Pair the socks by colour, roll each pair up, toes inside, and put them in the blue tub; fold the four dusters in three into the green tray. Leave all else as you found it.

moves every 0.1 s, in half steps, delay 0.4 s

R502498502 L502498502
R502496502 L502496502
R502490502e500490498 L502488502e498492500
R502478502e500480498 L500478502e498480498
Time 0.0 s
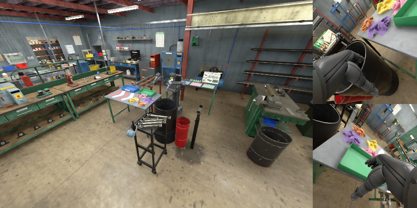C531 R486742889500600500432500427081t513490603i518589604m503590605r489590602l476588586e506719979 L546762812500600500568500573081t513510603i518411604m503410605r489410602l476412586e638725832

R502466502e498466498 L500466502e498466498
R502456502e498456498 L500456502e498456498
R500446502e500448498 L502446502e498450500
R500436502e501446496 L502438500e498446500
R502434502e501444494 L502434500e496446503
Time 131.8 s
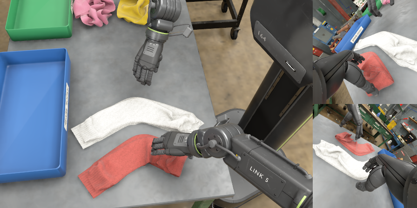C558 R506679383500600500458500409040t513513604i517566605m504566606r490566602l477568592e513611475 L522689327495600502594505466081t513510604i518412605m503411605r490411602l476413586e596621267

L502526501
L503528499
L503526499
L502524501
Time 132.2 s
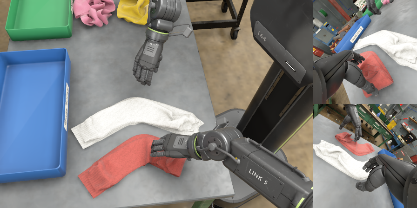C558 R506679383500600500458500409040t513513604i517566605m504566606r490566602l477568592e513611475 L522692327494600502594507466081t513510604i518412605m503411605r490411602l476413586e596624267

L502518501e494506504
L502512501
hold
hold
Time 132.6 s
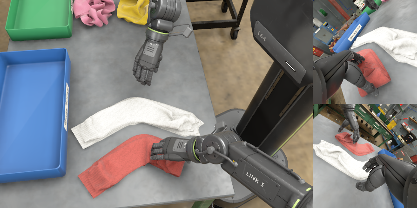C558 R506679383500600500458500409040t513513604i517566605m504566606r490566602l477568592e513611475 L522697327494600502594507466081t513510604i518412605m503411605r490411602l476413586e596628268

hold
Lt500494501i500505501m501503500r500502500l500501501
L503498499t500488501i500510501m501508500r500508500l501505503
Lt500486501i500513501m500512500r500511500l501508504
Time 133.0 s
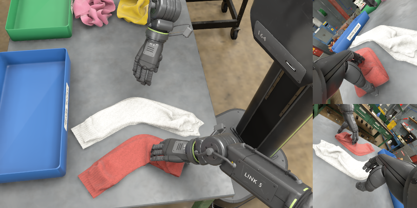C558 R506679383500600500458500409040t513513604i517566605m504566606r490566602l477568592e513611475 L522699327494600502594507466081t513510604i518412605m503411605r490411602l476413586e596629268

Lt500488500i500511500m500512500r500511500
Lt500489500i500510500m500512500r500511500l500507503
Lt500488500i500510500m500512500r500511500l500509502
Lt500486500i500511500m500512500r500511500l500513502
Li500511500m500512500r500512500l500514501
Lt500497499i500503499m500501499l500510500
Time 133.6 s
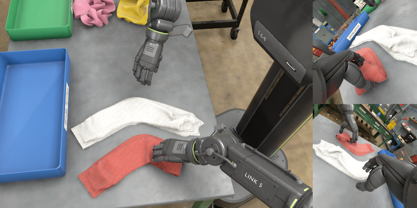C558 R506679383500600500458500409040t513513604i517566605m504566606r490566602l477568592e513611475 L522699327494600502594507466059t513495605i518426606m503423605r490422602l477420589e596629268

Lt501490497i500507498m500503499r500509500l500509500
Lt501483495i499510497m500505498r500506500l500507500
Lt501483495m500506499
Lt501490497
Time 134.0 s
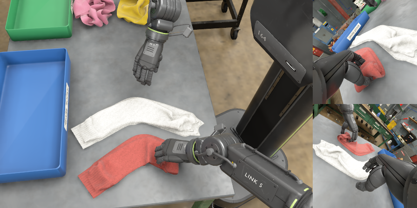C558 R506679383500600500458500409040t513513604i517566605m504566606r490566602l477568592e513611475 L522699327494600502594507466030t513481605i518439606m503438605r490436603l477434592e596628268

Lt501494498i500504499m500503500r500503500l500502500
Lt501496499i500504500l500502500
Lt500497500r500503499l500502500
Lt500500501i500502500m500500501r500503499l500502500
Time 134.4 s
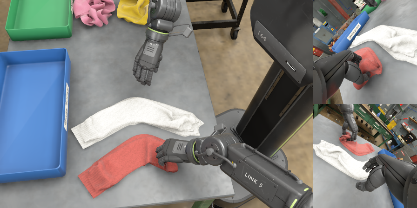C558 R506679383500600500458500409040t513513604i517566605m504566606r490566602l477568592e513611475 L522699327494600502594507466010t513468601i517447603m503443604r490444603l477443592e596628268

Lt500501501r500503500l500502500
Lt500502501i500501500r500503500l500502500
Ll500502500
Lt500502500i500500501
Lt500502500r500502500
hold
Lt499501501
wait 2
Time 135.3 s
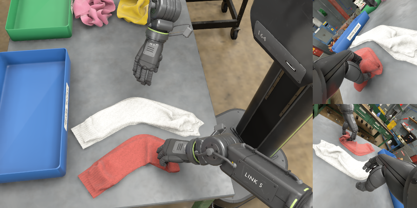C558 R506679383500600500458500409040t513513604i517566605m504566606r490566602l477568592e513611475 L522699327494600502594507466014t513473603i517447605m503445605r490450603l476449592e596628268

Ll500501500
Lr500501499
hold
L502498501t500498499i500501499m500501500
L500494500497500492500t501493498i500504499m500502500r500501500
L499490502495500484500t501488496i500506498m500504499
L496486503491500478500t501484495i500508498m500504499
L496486504489500472500
L495488502488500470500t501489496l500501500
L495490502487500467500t501492497i500506498m500502500r500502500l500502500
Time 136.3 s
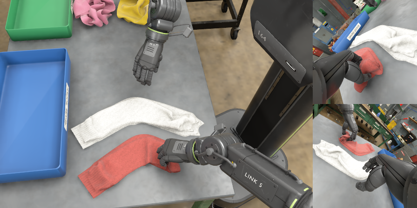C558 R506679383500600500458500409040t513513604i517566605m504566606r490566602l477568592e513611475 L522699327495600502594506466013t513472604i517449605m503446605r489451602l476450592e595628268

L494490504487500464500t501494498i500505499m500501500
L493492505486500462500t500497499i500504499
L491492504485500459500t500498499i500503499r500502499
L489492504485500459500t500499500i500502500m500500501
